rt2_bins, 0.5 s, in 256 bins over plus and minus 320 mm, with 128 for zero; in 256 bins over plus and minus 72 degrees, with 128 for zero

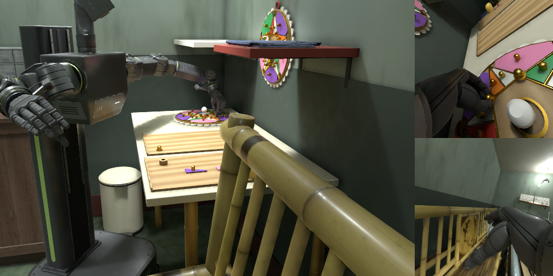R 390 -575 259, 72 1 -69, 53 -65 54, 81, tips 13 -10 103, 18 89 104, 3 90 105, -11 90 102, -24 88 86. L 351 644 38, 1 0 -100, -78 63 0, 10, tips 12 -27 105, 20 -50 106, 6 -49 106, -8 -34 52, -18 -34 47. Base. Camera 815 -1084 437, -27 92 -29, 96 29 1

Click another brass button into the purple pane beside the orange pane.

0 128 128 128 128 128 128 0 128 128 128 128 128 128 128 128 128 128 128 128 128 128 128 128 128 129 128 128 128 198 128 131 128 128 126 128 128 126 128 128 128 128 128 128 128 128 128 128
